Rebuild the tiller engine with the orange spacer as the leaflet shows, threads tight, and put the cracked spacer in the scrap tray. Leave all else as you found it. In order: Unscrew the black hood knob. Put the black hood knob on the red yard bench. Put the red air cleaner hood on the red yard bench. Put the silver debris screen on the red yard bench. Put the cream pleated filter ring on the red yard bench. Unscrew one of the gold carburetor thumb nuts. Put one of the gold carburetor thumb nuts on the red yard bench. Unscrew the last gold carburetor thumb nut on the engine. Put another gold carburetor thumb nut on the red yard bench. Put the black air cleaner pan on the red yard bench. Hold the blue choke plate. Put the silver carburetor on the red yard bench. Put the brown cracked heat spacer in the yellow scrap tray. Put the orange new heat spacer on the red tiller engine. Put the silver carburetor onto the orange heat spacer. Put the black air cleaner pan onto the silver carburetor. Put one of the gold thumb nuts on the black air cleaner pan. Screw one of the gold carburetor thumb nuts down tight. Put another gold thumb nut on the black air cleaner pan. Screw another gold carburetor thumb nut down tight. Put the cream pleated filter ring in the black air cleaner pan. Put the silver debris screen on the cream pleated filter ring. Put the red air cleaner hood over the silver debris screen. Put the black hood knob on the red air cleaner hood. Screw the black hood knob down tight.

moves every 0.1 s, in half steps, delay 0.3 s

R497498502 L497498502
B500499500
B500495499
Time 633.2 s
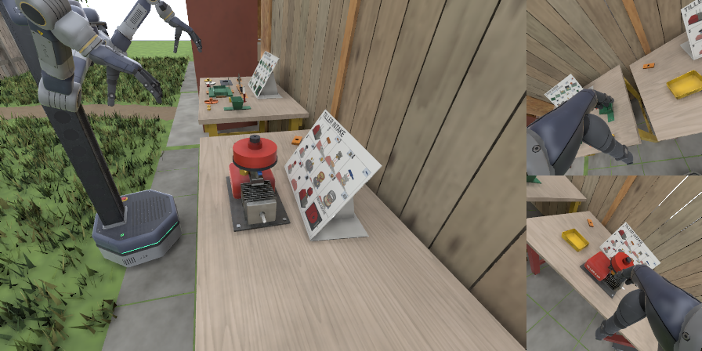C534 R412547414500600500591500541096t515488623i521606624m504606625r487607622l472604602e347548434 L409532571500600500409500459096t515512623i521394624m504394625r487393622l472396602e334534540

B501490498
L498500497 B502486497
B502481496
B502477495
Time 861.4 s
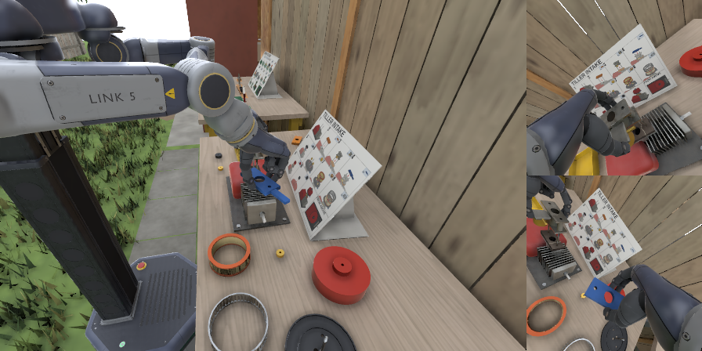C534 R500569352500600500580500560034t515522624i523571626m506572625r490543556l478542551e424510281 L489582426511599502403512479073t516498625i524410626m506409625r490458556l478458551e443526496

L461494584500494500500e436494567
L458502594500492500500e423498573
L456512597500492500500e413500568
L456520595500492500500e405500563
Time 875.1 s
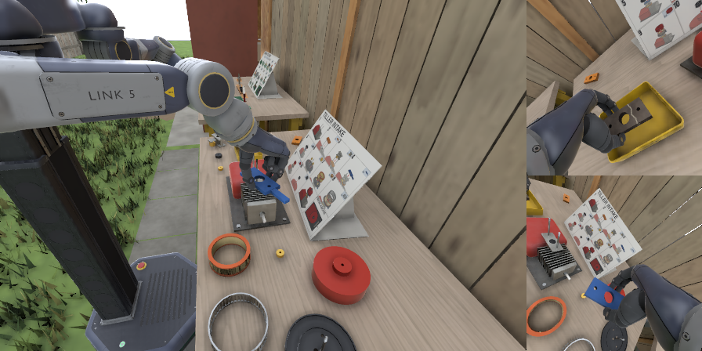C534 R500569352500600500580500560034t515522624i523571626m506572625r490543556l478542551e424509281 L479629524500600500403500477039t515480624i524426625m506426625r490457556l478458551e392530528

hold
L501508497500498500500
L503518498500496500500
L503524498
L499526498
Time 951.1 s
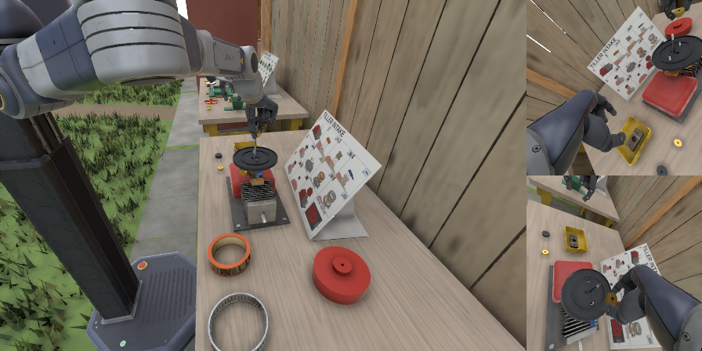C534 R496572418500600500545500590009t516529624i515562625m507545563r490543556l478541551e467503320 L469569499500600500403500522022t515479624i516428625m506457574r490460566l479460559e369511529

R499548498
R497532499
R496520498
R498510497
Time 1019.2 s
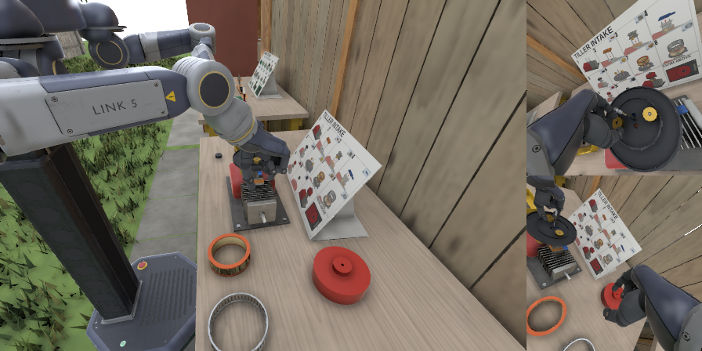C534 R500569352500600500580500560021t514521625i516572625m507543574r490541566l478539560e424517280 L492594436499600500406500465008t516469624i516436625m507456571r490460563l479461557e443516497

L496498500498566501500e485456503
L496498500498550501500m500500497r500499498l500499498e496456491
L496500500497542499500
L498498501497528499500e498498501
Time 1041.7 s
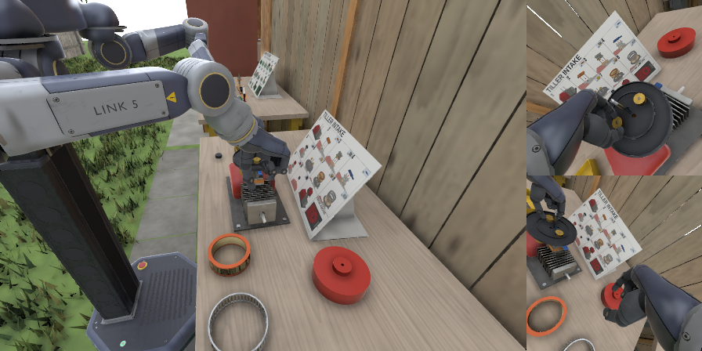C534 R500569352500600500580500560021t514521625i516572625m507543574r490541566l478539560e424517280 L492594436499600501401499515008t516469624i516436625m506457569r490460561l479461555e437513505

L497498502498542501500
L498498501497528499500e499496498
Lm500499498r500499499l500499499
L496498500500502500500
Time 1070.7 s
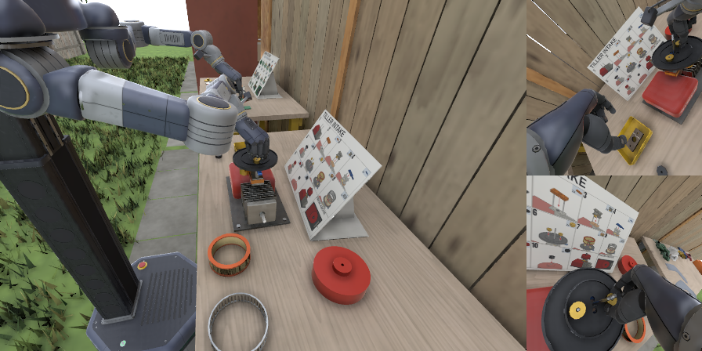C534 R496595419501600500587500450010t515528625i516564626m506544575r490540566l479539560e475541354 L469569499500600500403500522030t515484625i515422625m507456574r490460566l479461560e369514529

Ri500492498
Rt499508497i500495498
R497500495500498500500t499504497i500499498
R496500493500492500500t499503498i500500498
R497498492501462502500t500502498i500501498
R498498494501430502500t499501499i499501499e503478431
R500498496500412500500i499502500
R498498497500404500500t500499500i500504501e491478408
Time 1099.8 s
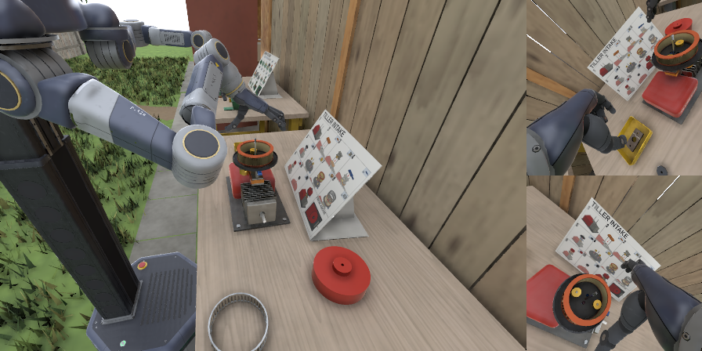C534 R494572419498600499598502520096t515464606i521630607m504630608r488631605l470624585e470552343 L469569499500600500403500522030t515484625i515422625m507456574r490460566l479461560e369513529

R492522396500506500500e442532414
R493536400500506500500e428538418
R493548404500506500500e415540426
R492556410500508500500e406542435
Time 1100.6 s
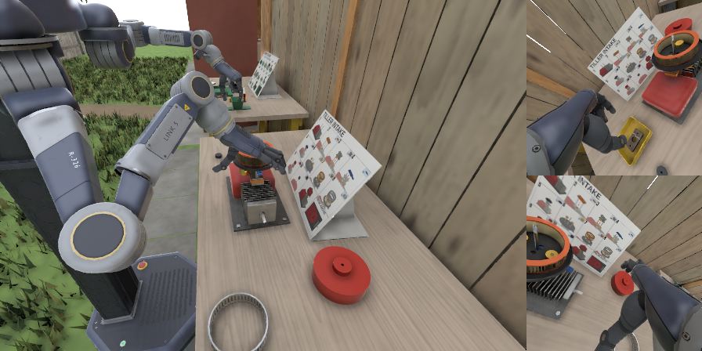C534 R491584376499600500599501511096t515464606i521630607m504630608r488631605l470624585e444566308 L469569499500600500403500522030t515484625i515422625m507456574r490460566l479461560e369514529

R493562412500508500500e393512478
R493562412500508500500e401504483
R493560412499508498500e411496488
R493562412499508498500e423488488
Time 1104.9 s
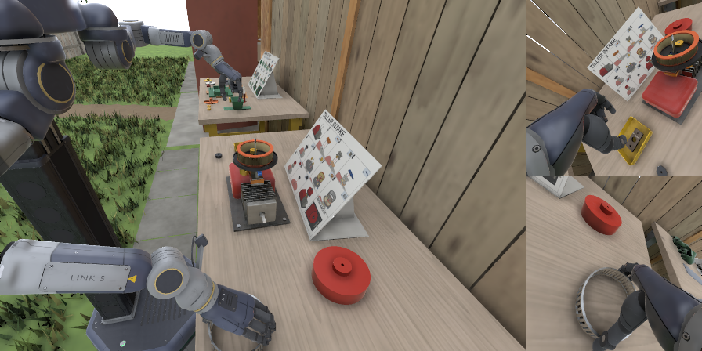C534 R488642314500600500600500495096t516474615i521620616m504619618r488615617l472610599e395558287 L468569499500600500403500522030t515484625i515422625m507456574r490460566l479461560e369514529

Rt497506502i499488505m500493502
hold
Rt497508503i500487506m501493502r501495502
hold
Rt496509503i500485506m501492502r501494502
hold
Rt496511504i499484506
hold
Rt495513504i499483506m501491502r501493502
R499492498
R497478499t496514505i499482507m501490503
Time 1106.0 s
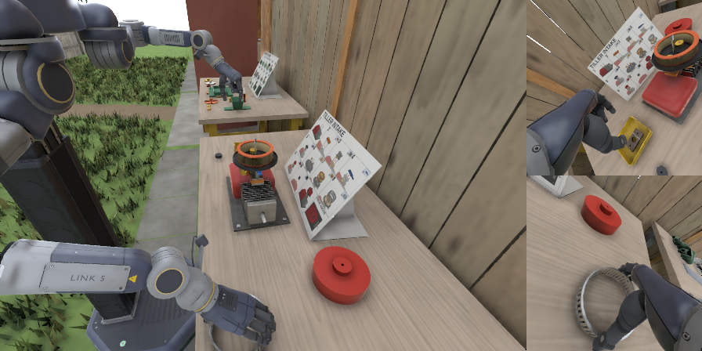C534 R488642314500600500600500494096t516475616i521620616m504619618r487615617l472610599e395558287 L469569499500600500403500522030t515484625i515422625m507456574r490460566l479461560e369514529

R500460512t496515505
R500446529500498500500e509476487
R501436549500496500500e524466482
R502432570500496500500e530478488
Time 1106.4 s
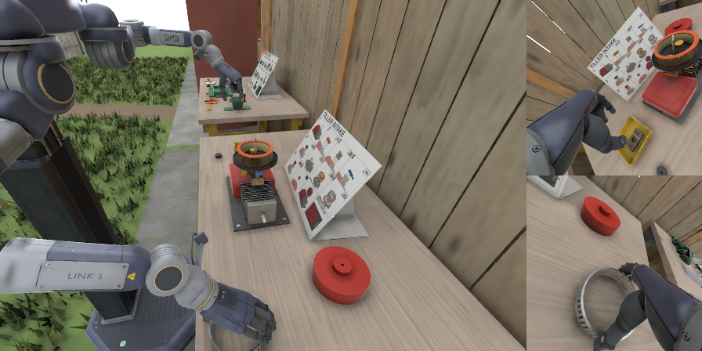C534 R488639314500600500600500494096t515476617i521620616m504619618r488615617l472610599e395557286 L469569499500600500403500522030t515484625i515422625m507456574r490460566l479461560e369514529

R504430583500496500500e534498497
R503432586500494500500e540506503
R504432588500494500500e551508505
R504432588500494500500e565508508
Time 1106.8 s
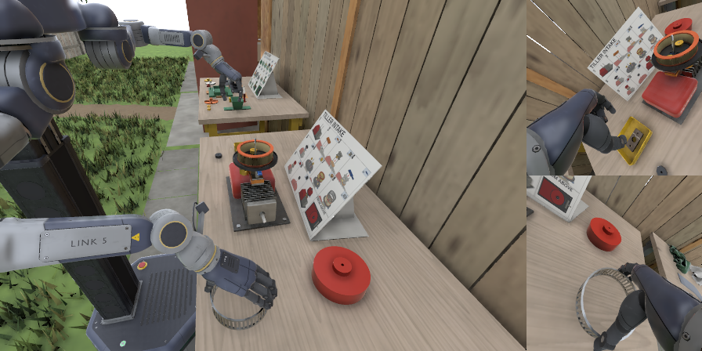C534 R488625326500600500600500497096t514476617i521619616m504619618r488615617l472610599e398552284 L469569499500600500403500522030t515484625i515422625m507456574r490460566l479461560e369514529

R502432589500492500500t498514505i499481507r501492503e574506512
R502432589500492500500e583504518
R504432588500492500500e592502524
R503432586500492500500e597498533
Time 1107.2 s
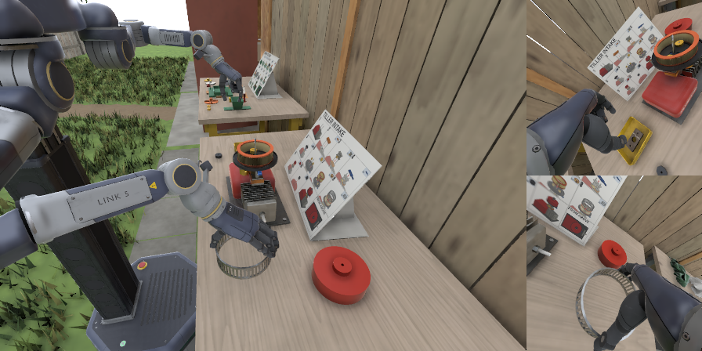C534 R490610346500600500600500501096t514476617i522619616m504619618r488615617l472610599e409554285 L469569499500600500403500522030t515484625i515422625m507456574r490460566l479461560e369513529

R503432586500492500500e603490541
R503432586500492500500t496513505r501491503e603484550
R503434586500492500500e601478561
R502434589502492499500e597472569
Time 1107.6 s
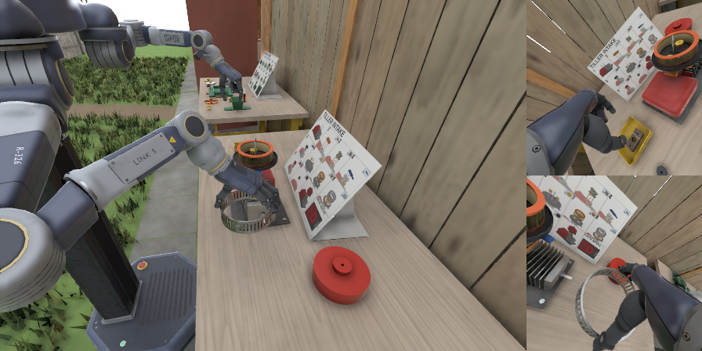C534 R491595365500600500600500507096t516475617i522619616m504619618r488614618l472610599e429554290 L469569499500600500403500522030t515484625i515422625m507456574r490460566l479461560e369514529

R502434589502494499500e592466576
R502434589500494500500e585462583
R503440593500492500500e573464588
R503450598500492500500e563462595
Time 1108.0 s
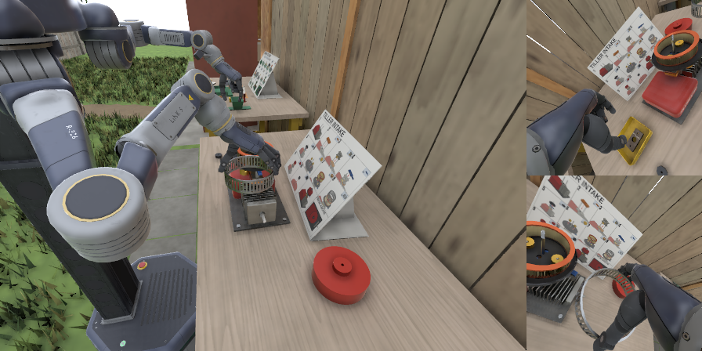C534 R492580385500600500599500513096t515474616i522618617m504618618r488613618l472610599e452549303 L469569499500600500403500522030t515484625i515422625m507456574r490460566l479461560e369513529

R503464598500494500500e551466598
R503480598502496499500e537476595
R503496586502496499500e524486585
R503504574e514496567
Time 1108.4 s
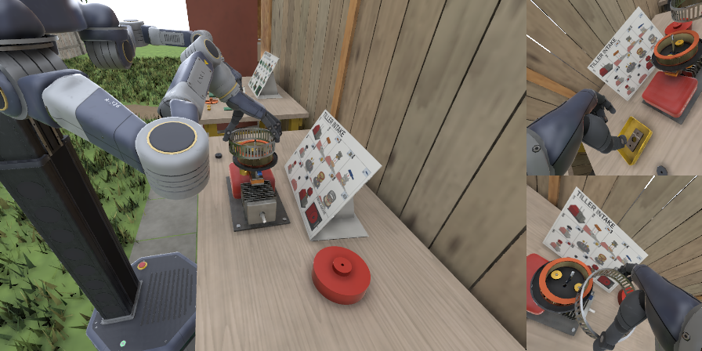C534 R493568406500600499598500518096t515474616i522618617m504618618r488613618l472610599e469541323 L469569499500600500403500522030t515484625i515422625m507456574r490460566l479461560e369513529

R500518552502498499500e506506546
R499532532e501512523
R499542513
R498544501
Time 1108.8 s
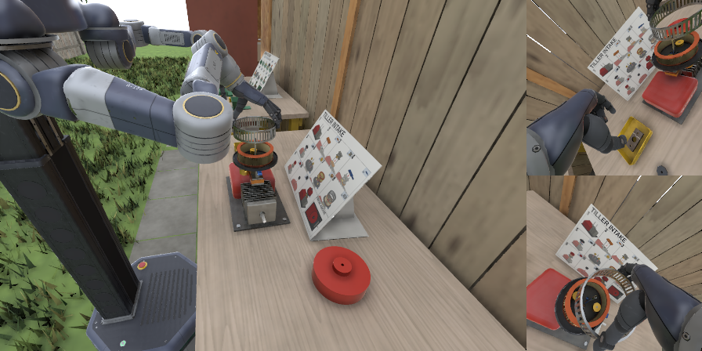C534 R494568425500600500598500520096t515474616i522618617m504618618r488613618l472610599e475537342 L469569499500600500403500522030t515484625i515422625m507456574r490460566l479461560e369513529

R498538497t498514504i498482506m500491502r502491503
R500526496
R500514496
R499506498i498481507r502489504
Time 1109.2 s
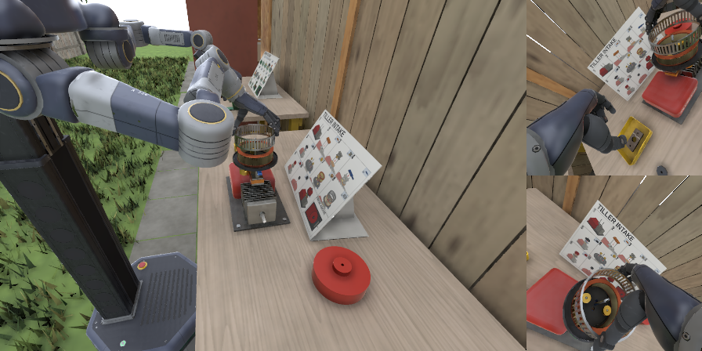C534 R494577428500600500598500521096t515474616i522618617m504618618r488613618l472610599e474541345 L469569499500600500403500522030t515484625i515422625m507456574r490460566l479461560e369513529

hold
hold
Rt494512504i499480507m501490503r502490503
hold
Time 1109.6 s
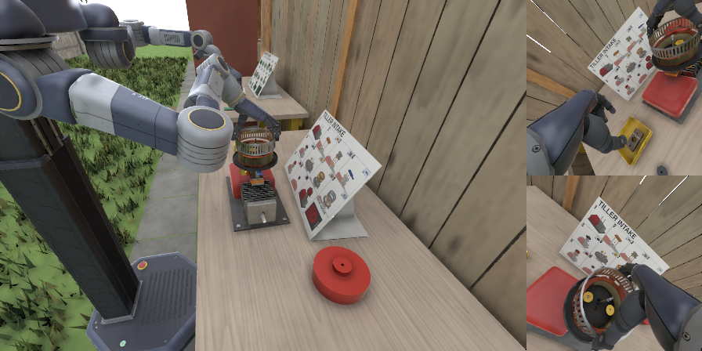C534 R494580428500600500598500521096t518476617i521619616m504618618r488614618l472610599e474543344 L469569499500600500403500522030t515484625i515422625m507456574r490460566l479461560e369513529

Rt493513504
hold
R498498497
R498498494
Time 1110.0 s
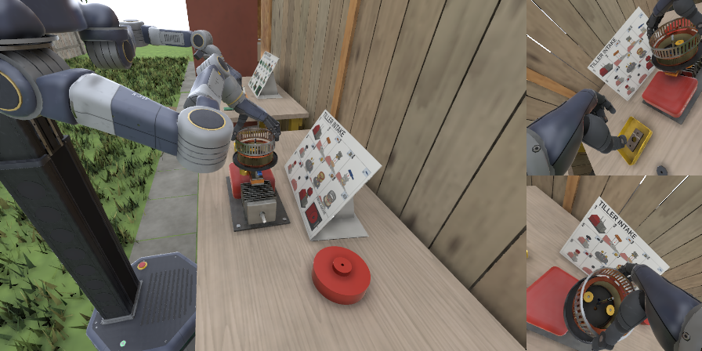C534 R494580428500600500598500521096t517475617i521619616m504618619r488614618l472610599e473543344 L469569499500600500403500522030t515484625i515422625m507456574r490460566l479461560e369513529

hold
hold
hold
hold
Rt493513504i499479507r502489503
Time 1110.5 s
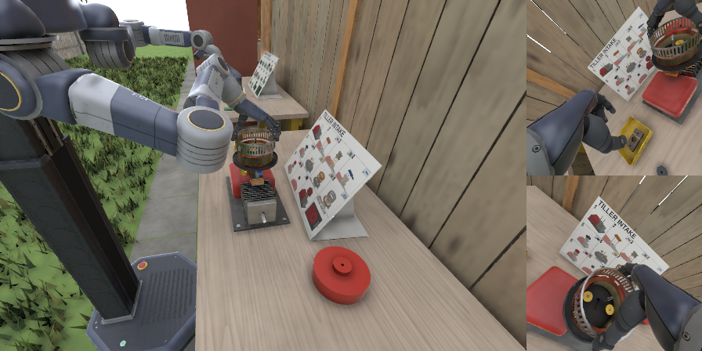C534 R494580427500600500598500521096t516475617i521619616m504618619r488614618l472610599e473543344 L469569499500600500403500522030t515484625i515422625m507456574r490460566l479461560e369513529

R499502498
R500508496
R498510497
R498508497
R499506498
R499504498
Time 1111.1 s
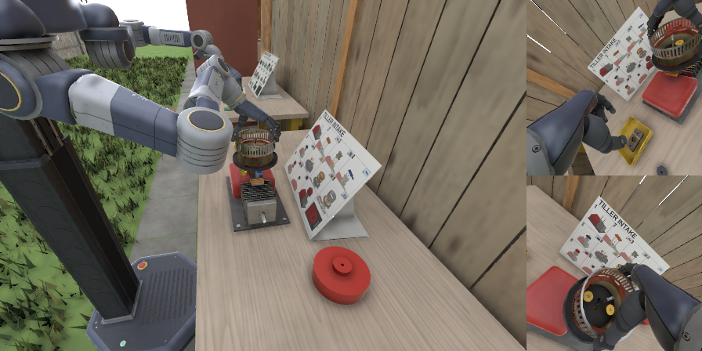C534 R494581427500600500598500521096t515475617i522619616m504618619r488614618l472610599e473544344 L469569499500600500403500522030t515484625i515422625m507456574r490460566l479461560e369513529

Rm501489502r502488504
hold
hold
R498508497
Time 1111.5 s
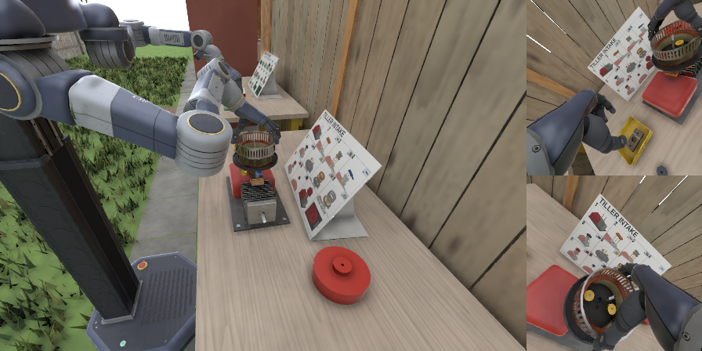C534 R494583427500600500598500521096t515475617i522619616m504618619r488614618l472610599e473545344 L469569499500600500403500522030t515484625i515422625m507456574r490460566l479461560e369513529

R498520497t495513504r502489503e498504497
R498528497
R499532498
R499526498
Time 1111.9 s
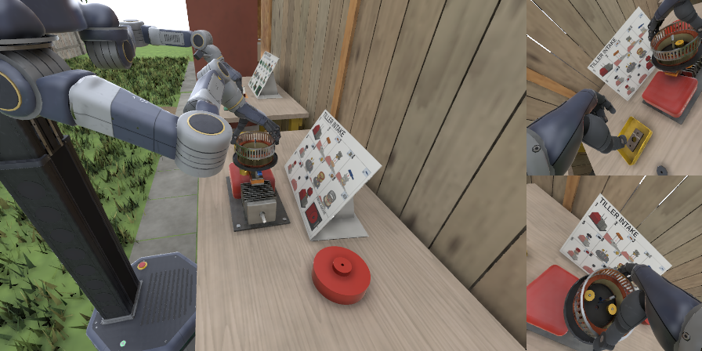C534 R494584427500600500598500521096t515475617i522619616m505618618r488614619l472610599e473545344 L469569499500600500403500522030t515484625i515422625m507456574r490460566l479461560e369513529

R498516497t498510504i499484506m500492502r502491503
R498508497t499503502i500495503m500497501r501497501
R499504498t499499499i500501499m500501499r500501500l500501499
Rt500499499i500502498m500502498r500502498l500502498
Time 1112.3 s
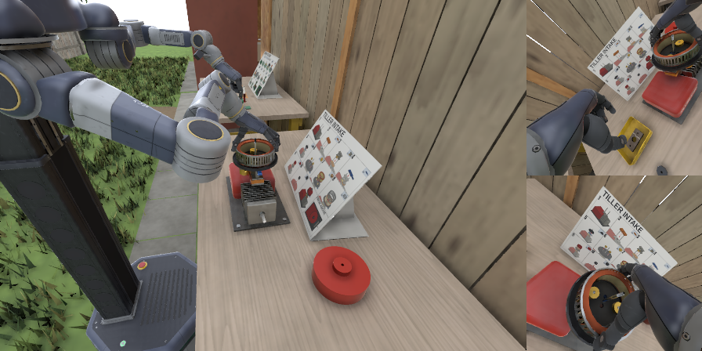C534 R494591427500600500598500521096t515475617i522619616m505618618r488614618l472610599e472548343 L469569499500600500403500522030t515484625i515422625m507456574r490460566l479461560e369513529

Rt499498498i500503497m500503497r500503498l500504497
R499500498500500500500t497497497i500504497m500504497r500504497
Rt497490489i499509492m500510491r500514489l498513488
R498498497t500492491m500509493r500511490l497514485
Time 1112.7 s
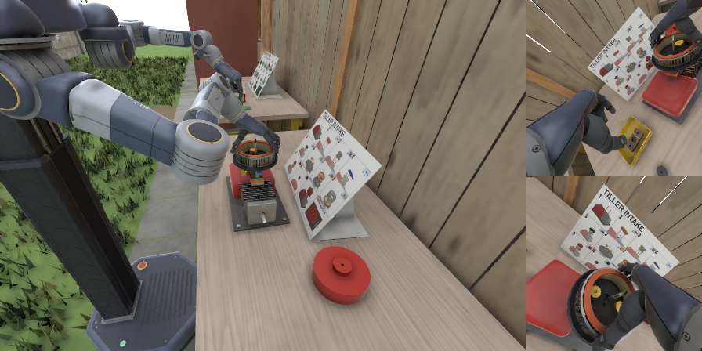C534 R494592427500600500598500521096t516473615i522621615m504620617r488616618l473609599e471549343 L468569499500600500403500522030t515484625i515422625m507456574r490460566l479461560e369513529

Rt501495494i499504496m500505495r500508493l498510489
R498496497t501499499r500504496l499504495 L496500498
R499486498 L493510500500498500500
R499472498t500501501 L489524505
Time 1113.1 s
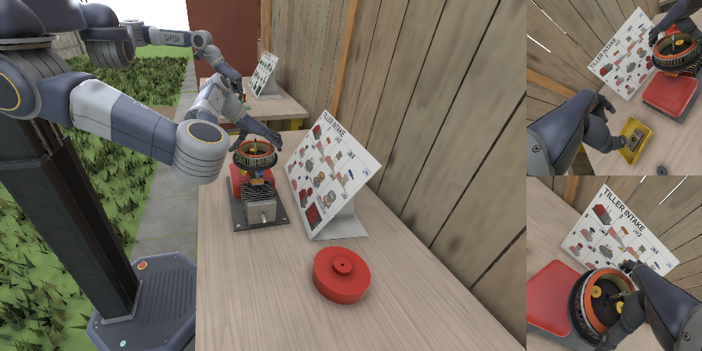C534 R494592427500600500598500521096t514464607i521629608m504629609r488627608l471622588e471549343 L469569499500600500403500522030t515484625i515422625m507456574r490460566l479461560e369513529

R499452498e511472502 L482542509500494500500
R499440498 L474558512500490500500
R498436497 L469574515500486500500e473532496
R498442494t500504504i500496504m500496504r500496504l501496505e505486504 L464588518502484499500e472536494
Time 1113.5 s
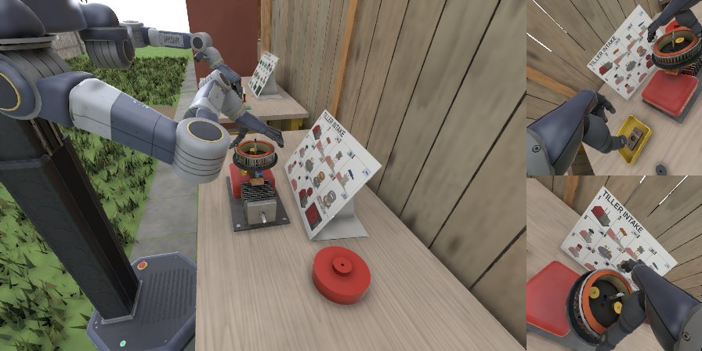C534 R494589427500600500598500521096t515463606i521630607m504630608r488631604l469625583e472548343 L468572500500600499402500521030t515484625i515422625m507456574r490460566l479461560e368515529

R508454483t500511509i500488510m500488510r500488510l503490511e503478491 L463596519502480499500e470544491
R522468467t500511509i500488510r500488510l502490511e500476471 L463596519500478500500e470554491
R537482447t500509507i500486510m500488509r499487509l501489510e495490451 L463598519500476500500e468568483
R548490431t500506504i500486509m500488508r499487508l500489509e488498437 L463596519502476499500
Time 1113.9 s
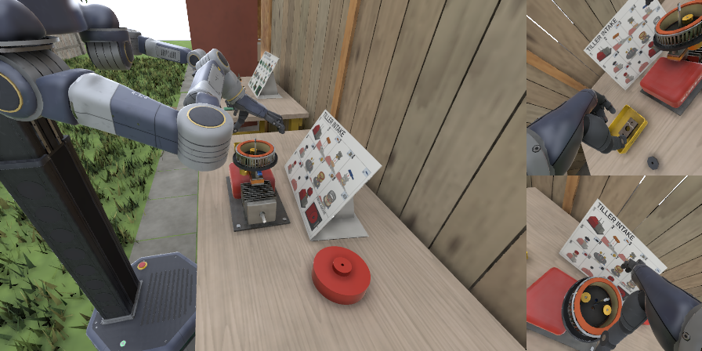C534 R494576427500600500598500521096t515465607i521629608m504629609r488630605l470625584e474542344 L461588504500600500401500511030t515484625i515422625m507456574r490460566l479461560e361522528

R557496418t500504502i500486507m500488507r500487506l500489508 L463594519502478499500
R561502413t500504502i500486504m500487504r500488504l501490506 L464590521501480502500
R562508412t500505503i500489502m499488501r500489501l501490505 L469582518501484502500
R564514414t500508504i500490500m499488500r500487500e470508438 L474572515502488499500
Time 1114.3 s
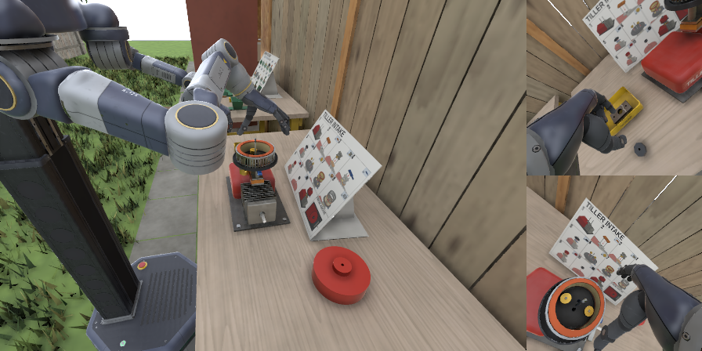C534 R502571417500600500598500521096t515477617i521612621m504613622r487613618l471610598e473539334 L453610509500600499400500494030t515484625i515422625m507456574r490460566l479461560e354536524

R564520414t500508504i500490500m500488500r500488500l500498501e469506444 L480558510502492499500e493526485
R561524413t500512503i500496500m500495500r500495500l500500501e469512451 L484546508e506506501
R559526414t500511502i500497500m500495500r500496500l500494503e470514460 L491532504500498500500e506506501
R560526416t500510501r500498500l500497502e474510467 L496520500
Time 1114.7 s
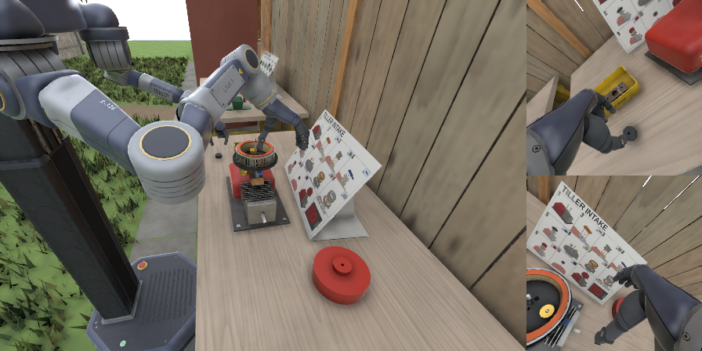C534 R516573398500600500598500521096t515484621i521595626m504597625r487597621l472597606e467541319 L447629513500600500402500481030t515484625i515422625m507456574r490460566l479461560e347550516

R560526416t500506501i501500500m500499500l500495502 L496510500
R560526416t500508501i500495500m500498500
R558528417t500502500i500499500m500499500 L498500501
R556532421t500501499e490506492
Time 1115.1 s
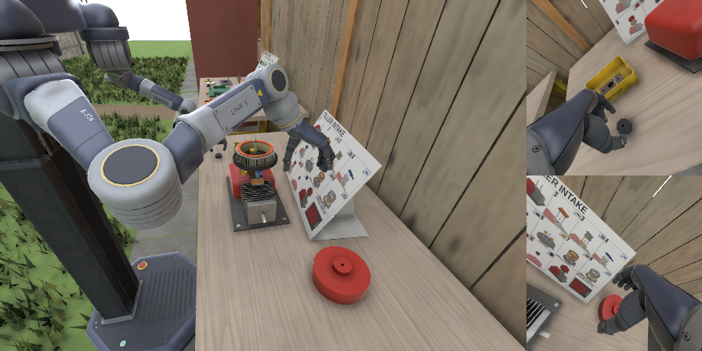C534 R530579379500600500598500521076t515498624i521589625m504589625r487589621l472593608e460543310 L445637514500600499402500479030t515484625i515422625m507456574r490460566l479461560e348552516

R548536431t500501499e493508497
R540544444t500501500e498512504 L499498498
R531562456t500510500i500495500m500497500e497522509
R525576465t500502500i500501500m500501500e497528514
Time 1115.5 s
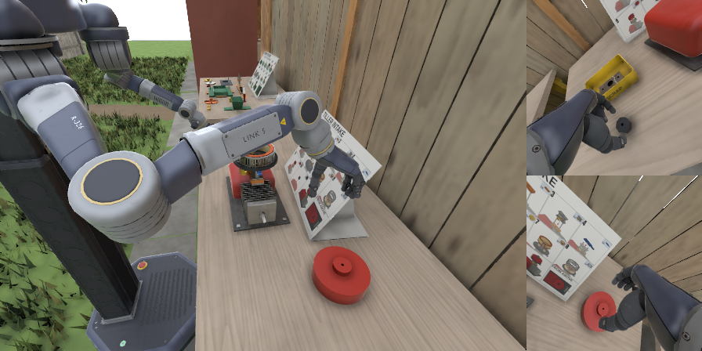C534 R543586361499600500598501521070t515503625i521587625m504588625r487589621l472591609e457546307 L444638514500600500402500479030t515484625i515422625m507456574r490460566l479461560e348552515

R516588473i500502500m500501500e497534518
R511594481e495536522
R507586486e499532524
R505574490e501526523
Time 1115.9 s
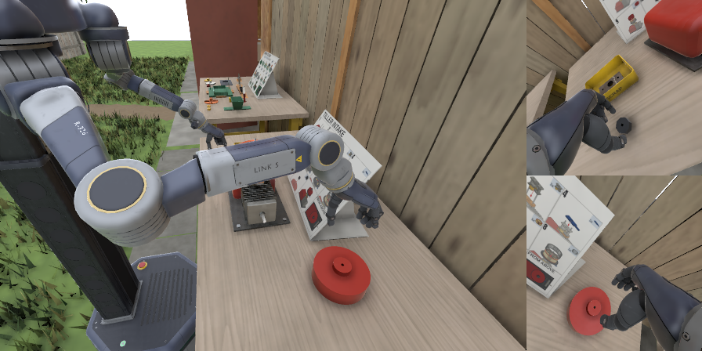C534 R551599351499600500598501521062t515509625i521586625m504587625r487589621l472590609e456550309 L444637514500600500402500479030t515484625i515422625m507456574r490460566l479461560e348552515

R503560491
R501546494
R501530494
R499520498
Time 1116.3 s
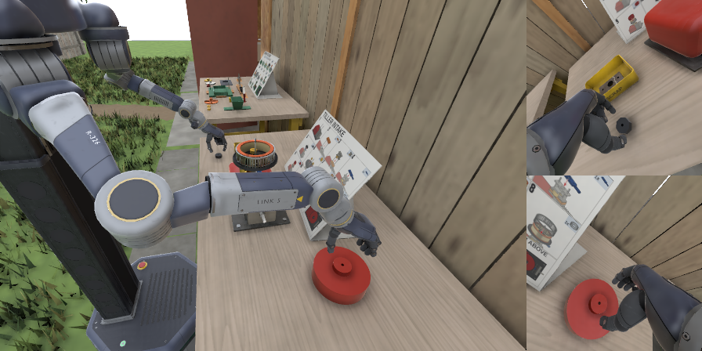C534 R554618347499600500598501521067t515506624i521588625m504588625r487589621l472590609e456557313 L444637514500600500402500479030t515484625i515422625m507456574r490460566l479461560e348552515

R498512501
hold
R499500498
hold
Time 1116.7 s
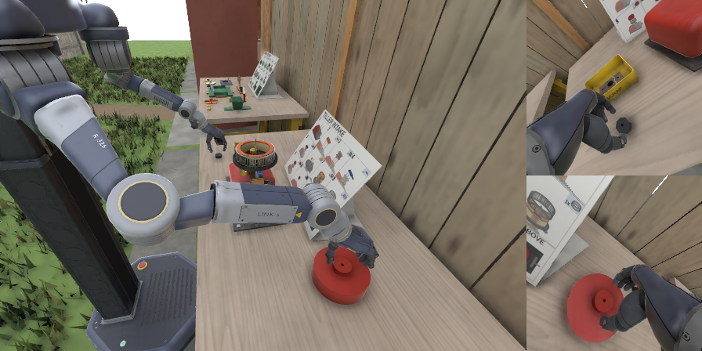C534 R554626346500600500598500521067t515506624i521588625m504588625r487589621l472590609e456560316 L444637514500600500402500479030t515484625i515422625m507456574r490460566l479461560e348552515

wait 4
R498496501
hold
hold
hold
